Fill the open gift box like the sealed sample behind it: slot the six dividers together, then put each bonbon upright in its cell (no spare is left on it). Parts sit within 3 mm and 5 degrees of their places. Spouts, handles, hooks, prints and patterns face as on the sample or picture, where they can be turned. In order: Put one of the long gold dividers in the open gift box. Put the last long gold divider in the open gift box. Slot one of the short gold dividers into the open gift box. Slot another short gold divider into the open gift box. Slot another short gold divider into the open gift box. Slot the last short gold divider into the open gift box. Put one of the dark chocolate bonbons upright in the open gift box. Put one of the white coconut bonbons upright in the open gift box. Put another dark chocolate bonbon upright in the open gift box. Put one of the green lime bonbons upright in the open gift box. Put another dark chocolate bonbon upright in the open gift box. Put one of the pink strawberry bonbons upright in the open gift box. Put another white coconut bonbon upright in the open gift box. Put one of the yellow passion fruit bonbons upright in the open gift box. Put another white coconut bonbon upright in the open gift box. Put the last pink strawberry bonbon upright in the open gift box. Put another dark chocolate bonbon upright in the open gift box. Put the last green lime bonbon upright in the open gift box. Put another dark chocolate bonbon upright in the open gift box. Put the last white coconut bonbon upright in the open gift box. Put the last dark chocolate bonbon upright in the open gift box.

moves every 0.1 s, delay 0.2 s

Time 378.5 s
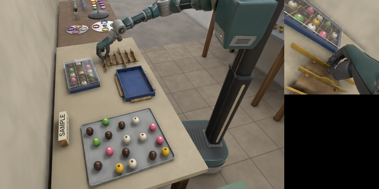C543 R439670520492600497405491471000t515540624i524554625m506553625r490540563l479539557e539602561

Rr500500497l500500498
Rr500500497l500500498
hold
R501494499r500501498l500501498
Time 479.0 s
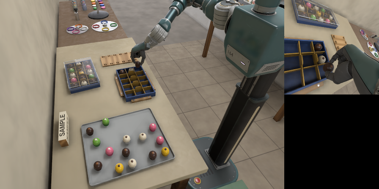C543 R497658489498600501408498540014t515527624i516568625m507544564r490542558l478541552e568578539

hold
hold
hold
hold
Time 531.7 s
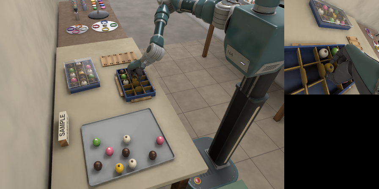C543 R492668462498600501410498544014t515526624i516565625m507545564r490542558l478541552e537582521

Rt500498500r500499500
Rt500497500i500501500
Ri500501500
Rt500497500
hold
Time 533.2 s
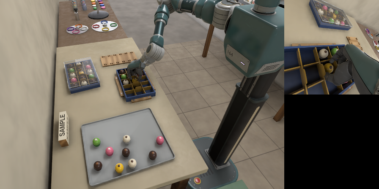C543 R492668462498600501410498544019t515523624i516569626m507545564r490541558l478541552e537582521

R501472486t501495500i500501500e496490497
R500473472500499500500t500501500i499502500m500500502r500500502l500500501e484491485
R498481456500497500500t499503500m500499505r500500503l500499504e472495472
R498493447501496500500m500499507r500499503e465501461
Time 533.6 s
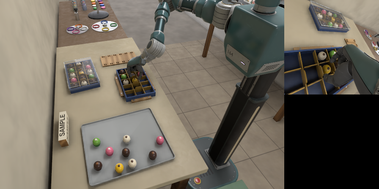C543 R492660459498600501410498544024t516518624i516570625m507545564r490541558l478541552e537580522

R498498442500496500500m500500506r500500502l500500503e464502455
R500500442500496500500m500500504r500500502l500500502e467502452
R499499442500496500500r500500502
R500500443500496500500m499500502r500500502l500500502
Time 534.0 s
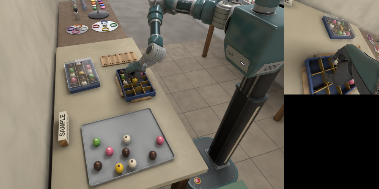C543 R490657438498600501408498539022t515521624i515571625m507544572r490541561l478540556e524579507

R499499442500496500500r500500502l501500501
R499500443500496500500m500500501r500500502l501500501
R498499442500496500500r500500502
R499500443500496500500l500499501
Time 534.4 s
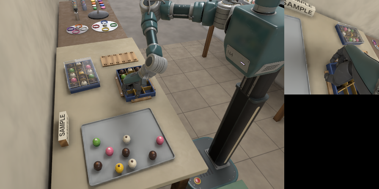C543 R489657415498600501406498534022t515521624i515572625m506543574r490541564l478540558e513581486

R499499443499496501500
R499500443499496501500
R498499443500496500500
R499500443500496500500
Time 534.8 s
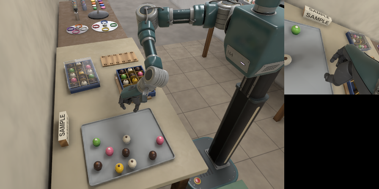C543 R488657392498600501404498529021t515521624i515572625m506543574r490541566l478539559e509583465

R499504447500496500500
R500510454499497501500
R500515470499498501500
R500517486
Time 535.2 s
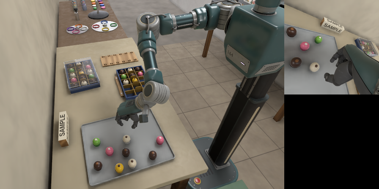C543 R487658373498600501403498524021t515521624i515572625m506543574r490541566l478539559e509585445

R500512498
hold
R501500500500500500500
hold
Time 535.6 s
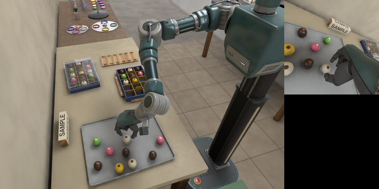C543 R486664365497600501403497523021t515521624i515572625m506543574r490541566l478539559e511589438

hold
R500503500
R499506501
R500510501
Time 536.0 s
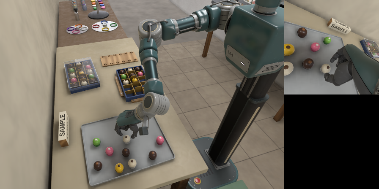C543 R486664365498600501403498523021t515521624i515572625m506543574r490541566l478539559e512589438

R501511500t500502500
R502510499t500504500i500497500
R501506499t500504500
R501503500t500504500i500497500
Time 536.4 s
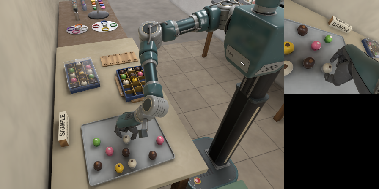C543 R486668365498600501403498523020t515522624i515572625m506543574r490541566l478539559e512591437

R501501500t500504500i500497500
R501500500t500499500i500501500
Rt500503499i500497499m500500499
Rt501506499i501494499m500500497r500500497l501500497
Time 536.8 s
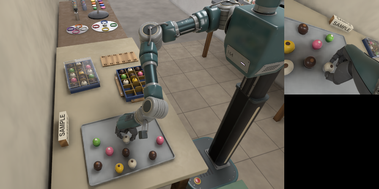C543 R486669365498600501403498523016t515526624i515569625m506543574r490541566l478539559e512592437

hold
R501498500t500506499m500500497r500500497
R501490500i500494499m500500497r500500497l501500498
R501480500t500506499m500500497l500500498
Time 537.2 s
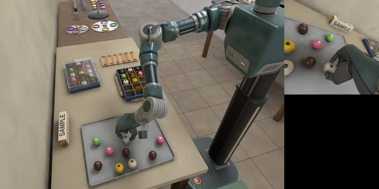C543 R486669365498600501403498523014t516527624i516568625m507543571r490541563l479539557e512592437

R502466504m500500497r500500497l500500498
R504460511i501494499m500500497l500501498
R506467528500501500500
R509482545500503500500t500507499i501493499m500501498r500501498l500501499
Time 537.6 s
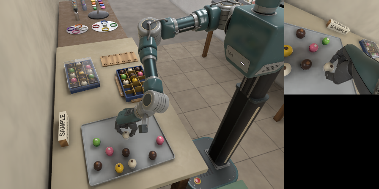C543 R486660366497600501403497523014t515527624i515568625m507544568r490540560l479539554e511588439

R510494555500504500500
R511498557500503500500
R511500556501503500500
R511500556501503500500
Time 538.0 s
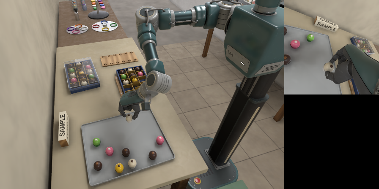C543 R489653384497600500404498526014t515527625i515568625m507544565r490541558l479541553e508581454

R511500555501504500500
R511500556500504500500
R511500556500504500500
R510500556501503500500
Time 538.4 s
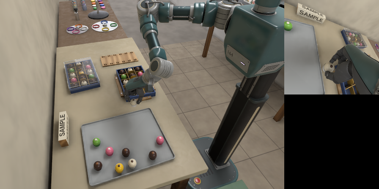C543 R493653406497600501405497531014t515527625i515568625m507545565r490541558l478541553e510580474

R511500555501503500500
R511499555501503500500
R511499555500504500500
R510499556500504500500
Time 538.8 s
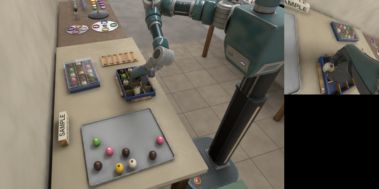C543 R498653429497600501406497535014t515527625i515568625m507545565r490541558l478541553e517579495

R511500556500504500500
R511501555501503500500
R510509548501503500500
R508518539
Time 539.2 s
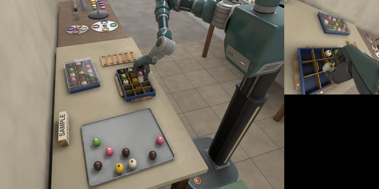C543 R502653452498600501408498540014t515527625i515568625m507545565r490541558l478541553e532578517

R505523522500502500500
R502521509
R500513500
hold
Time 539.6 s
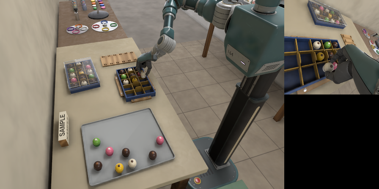C543 R504660466498600501409498542014t515527625i515568625m507545565r490541558l478541553e546579529

hold
hold
hold
R501505500
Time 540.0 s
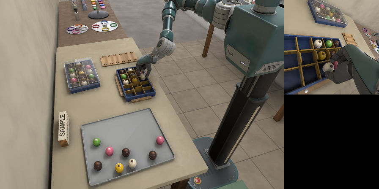C543 R504663466498600501410498542014t515527625i515568625m507545565r490541558l478541553e545580528

R500511501
R500514501
R501512500
R501508499
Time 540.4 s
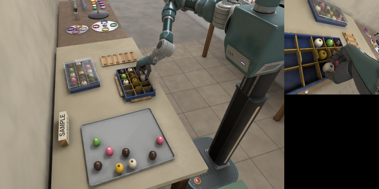C543 R504665466498600501410497543014t515527625i515568625m507545565r490541558l478541553e545581528

R501504499t500505499i501495499r499501500l500501499
Rt500502500i500498500r500501500l500500499
Rt500499500i500501500r500499500l500500501
Rt500499500i500501500r500499500l500499501
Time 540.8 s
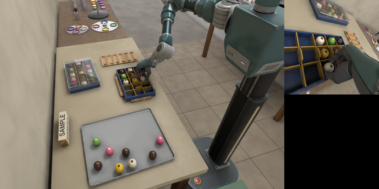C543 R504669466498600501410497542014t515527625i515568625m507545565r490542558l478541552e544582527

Rt500498500i500502500
Rt500497500i500502500
hold
Ri500502500
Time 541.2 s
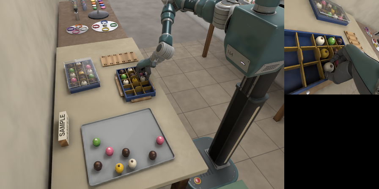C543 R504669466498600501410497542017t515526625i515570626m507545565r490541558l478540553e544582527

Rt499497500
R502498499
R502497499i500502500
Rt499496500i500502500
Ri500500499
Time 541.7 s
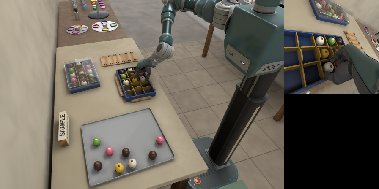C543 R504668466498600501410497543018t516525624i515571625m507545565r490541558l478540553e544582527

Ri500498500
hold
hold
R502491500t499495501i500501500
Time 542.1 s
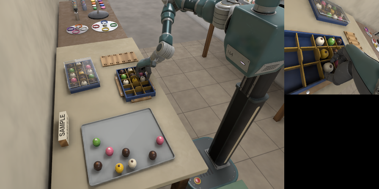C543 R504668466498600501410497543019t516524624i515571625m507545565r490541558l478540553e544582527

R502482498
R503473488500498500500t499495500m500500501r500500501
R505472474500496500500t500500499m500499505r500499504l501500502e488493492
R508480459500494500500t500502500m500500506e471494478
R509491450501494500500m500500506r500499503
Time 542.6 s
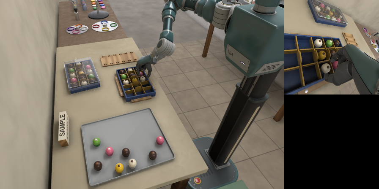C543 R504662465498600501409498542024t515519625i515572625m507545565r490541558l478540553e545581528

R510498445500493500500m500500504r500500502l500500502
R511500445500493500500t500501500r500500502
R512500446500493500500r500500502l500500502
R512500446500493500500m500500501r500500502l500500502
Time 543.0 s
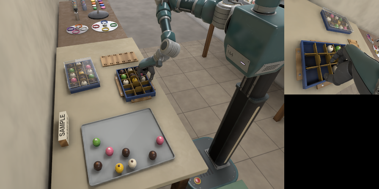C543 R507657449498600501407497535022t515521625i515572625m507544572r490540562l479540555e530580515

R511500445500492500500r500500502
R511500445500492500500l500500501
R511499445500493500500
R511499445499493500500l501499501e485504447
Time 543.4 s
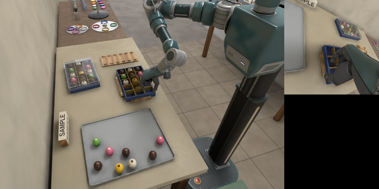C543 R511657425498600501403497524021t515521625i515572625m507544574r490540565l478540558e517584494

R510499446499493500500
R510499446500493500500
R511500446500493500500
R511500445500492500500
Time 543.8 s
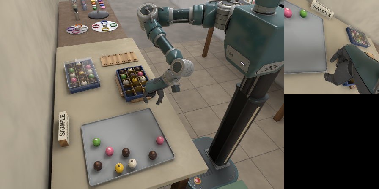C543 R514657403497600500401497515021t515521625i515572625m507544574r490540566l479539559e510586472

R511500445499492500500
R511500446500493500500
R510505451500494500500
R509510457500494500500
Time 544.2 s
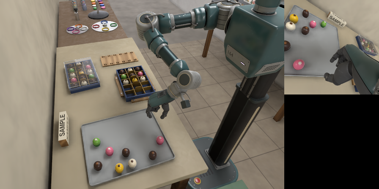C543 R518657381498600500400498504021t515521625i515572625m507544574r490540566l479539559e509588451

R506515473
R503516488
R501511498
R501505500
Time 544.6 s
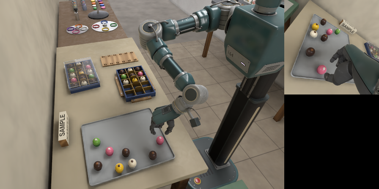C543 R521661364498600501400498497021t515521625i515572625m507544574r490540566l479539559e512590436

hold
hold
hold
R502508500499500501500
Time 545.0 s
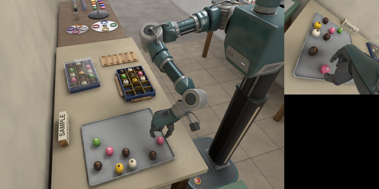C543 R521664363498600500400498497021t515521625i515572625m507544574r490540566l479539559e513592435

R503515501t500504500i500497500
R503516501t500506500i500495500
R501509500t500506500i500495500
Rt500505500i500495500
Rt500502499i500498499
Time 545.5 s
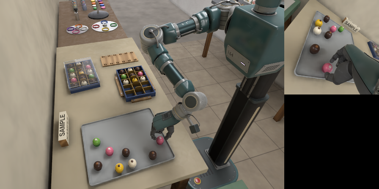C543 R521668364497600500400497497017t515525625i515569625m507544574r490540566l479539559e513594435

Rt501507498i501494498m500500498r500501499l500500499
Rt501508498i501493498m500500497r500500497l500500497
Rm500500497
R501496500m500500497r500500497l501500497
R501487500m500500497r500500497
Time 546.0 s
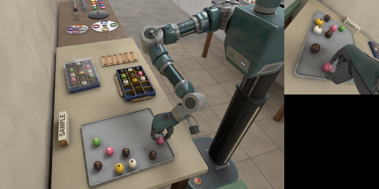C543 R521669364497600500400497497013t515527624i515567625m507544572r490540564l479539558e513595435

R500474502m500500497r500500497l501501498
R498461506e494481510
R493462518500503500500m500500497r500501498l500501498
R485475534500506500500
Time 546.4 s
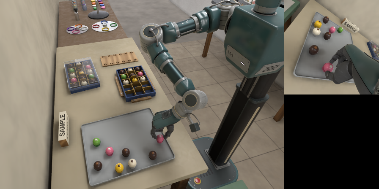C543 R521666364497600500400497497013t515528624i515567625m507544569r490540561l479539555e512592436

R479489547500509500500
R477497552500510500500m500501498r499501499l500501499
R477499552501510500500
R477500551501509500500
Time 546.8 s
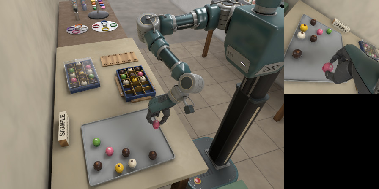C543 R516653376497600499400497504013t515528624i515567625m507544566r491541559l479540553e509586448

R477500551501509500500r500501499
R477500551500510500500
R477500551500510500500
R477500551501510500500
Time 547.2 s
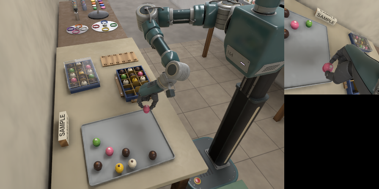C543 R506653397497600500401497517013t515528624i515567625m507545564r490542558l479541552e509583469

R477500551501509500500
R477499551501509500500
R477499551500510500500
R477499551500510501500
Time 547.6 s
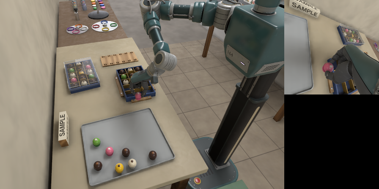C543 R498653416498600501404498529013t515528624i515567625m507545564r490542557l479541552e514581489

R479504548501509501500
R482513542501508500500
R487520529501506500500
R493522514
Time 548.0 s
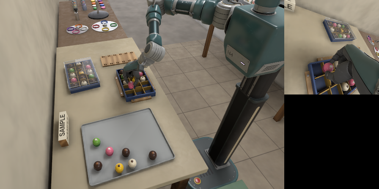C543 R487654439498600501409497542013t515528624i515567625m507545564r490542557l479541552e523579505

R499516503
R502508499
hold
hold
